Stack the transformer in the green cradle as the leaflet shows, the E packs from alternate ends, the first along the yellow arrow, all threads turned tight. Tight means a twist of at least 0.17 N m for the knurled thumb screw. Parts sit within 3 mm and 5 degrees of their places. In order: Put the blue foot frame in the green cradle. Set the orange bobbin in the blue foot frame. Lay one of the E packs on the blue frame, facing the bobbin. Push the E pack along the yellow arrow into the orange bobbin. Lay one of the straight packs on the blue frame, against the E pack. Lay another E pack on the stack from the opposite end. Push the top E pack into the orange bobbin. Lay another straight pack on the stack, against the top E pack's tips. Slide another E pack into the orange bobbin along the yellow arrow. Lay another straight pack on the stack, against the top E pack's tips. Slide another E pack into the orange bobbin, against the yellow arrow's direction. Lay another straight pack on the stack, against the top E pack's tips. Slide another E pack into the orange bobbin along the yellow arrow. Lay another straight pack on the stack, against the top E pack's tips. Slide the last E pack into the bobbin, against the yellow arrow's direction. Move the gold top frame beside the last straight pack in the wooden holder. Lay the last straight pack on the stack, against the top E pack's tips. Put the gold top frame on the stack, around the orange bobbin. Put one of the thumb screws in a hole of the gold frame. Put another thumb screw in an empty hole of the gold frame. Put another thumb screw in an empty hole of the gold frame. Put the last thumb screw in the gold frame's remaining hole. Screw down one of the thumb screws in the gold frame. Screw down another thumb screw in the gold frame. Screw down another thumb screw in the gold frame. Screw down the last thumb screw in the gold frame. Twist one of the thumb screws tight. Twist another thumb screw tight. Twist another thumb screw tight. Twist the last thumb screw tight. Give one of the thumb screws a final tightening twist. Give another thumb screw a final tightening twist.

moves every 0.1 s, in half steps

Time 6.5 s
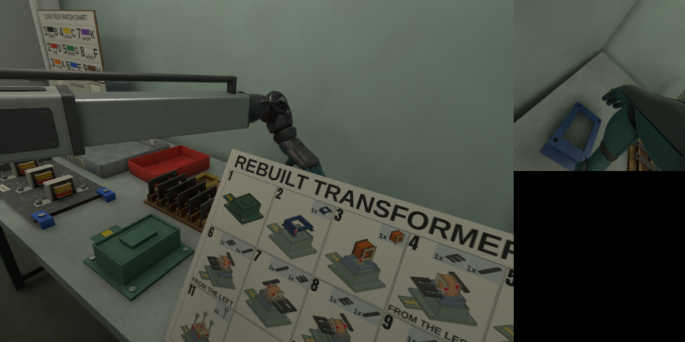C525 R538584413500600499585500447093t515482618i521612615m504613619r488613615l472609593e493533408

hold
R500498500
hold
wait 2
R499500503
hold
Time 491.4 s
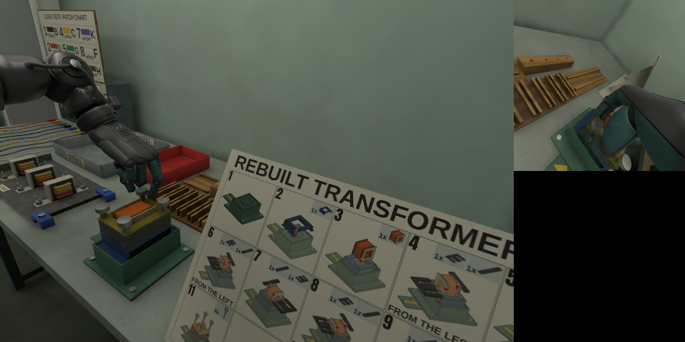C525 R447568366500600500598500479034t515522622i524570623m507571623r491530575l482531568e407517346

R503500501500496500500t500503500m500499500r500501503l501501502
R503496501500476500500l501501502
R503494501500452500500
R503494498500426500500
R502496496501404502500t500501500l500500501
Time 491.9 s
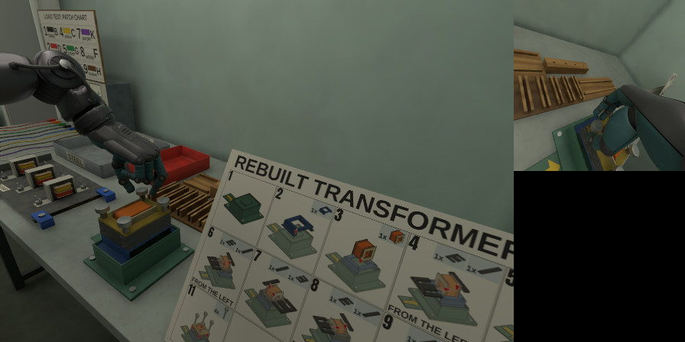C525 R447567366500600499599500514031t515524622i524570623m506570623r491531578l482532570e407516337

R501498494501394502500
R501500494502398499500
R502502496502418499500
R503504498503442501500
R502504499503468501500
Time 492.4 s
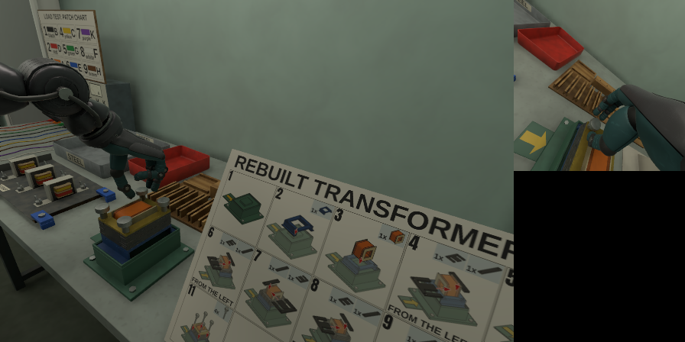C525 R447567365500600499557500582030t515525622i524570623m507570623r491531578l482532571e418516321

hold
hold
hold
Rt500504500i500498500m500496500
Rt500506500i500496500m500494500
hold
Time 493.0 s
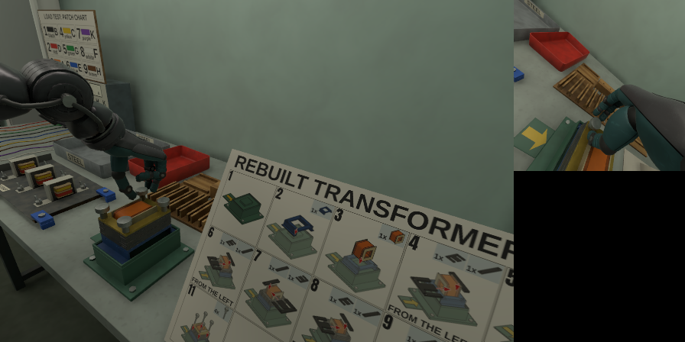C525 R447567365500600500553500585025t515528622i524569623m506567623r491531578l482532571e419517320

Rt500505500i500496500m500494500
Rt500505500i500496500m500494500
Rt500505500i500496500m500494500
Rt500500499i500496500m500499500
Ri500495499
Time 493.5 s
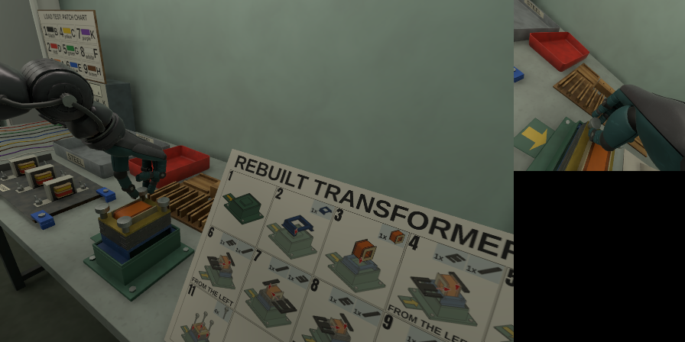C525 R447567365500600500553500585016t515531623i524564623m507562624r491531578l482532571e419516320

Rt501511496i499496499m499493497r500500498l501500499
Rt502521492i498492498m499488495r500499496l502499497
Rt503522492m499488495l502499496
Ri499492498r500499496l502499496
R501500502500514500500i499491498r500499496l502499496
